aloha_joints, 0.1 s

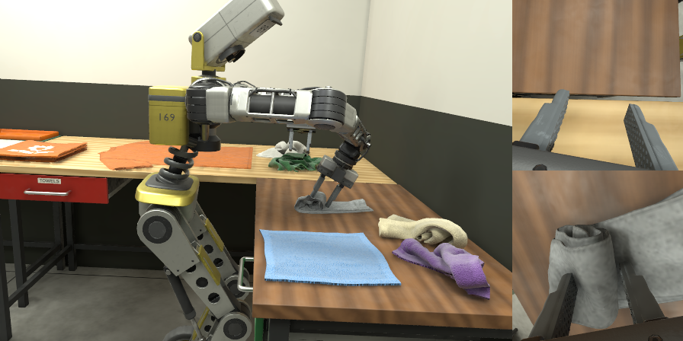R joints 93 23 -112 86 118 -80 -27, 388 -78 830, -43 6 -90, 90 -12 -43, 43. L joints 85 79 -85 108 116 -82 -75, 368 291 919, -10 -46 -88, -98 22 0, 55. Torso joints 356. Base. Camera 134 -1266 1184, 5 97 -22, 100 -4 5
[1.476, 1.372, -1.485, 1.884, 2.022, -1.433, -1.317, 0.50, 1.621, 0.394, -1.946, 1.498, 2.067, -1.401, -0.468, 0.39, 0.356, 0.000, 0.000, 0.000]

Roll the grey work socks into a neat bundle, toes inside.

[1.484, 1.373, -1.480, 1.885, 2.026, -1.443, -1.311, 0.50, 1.677, 0.415, -1.976, 1.596, 1.997, -1.320, -0.398, 0.42, 0.352, 0.000, 0.000, 0.000]
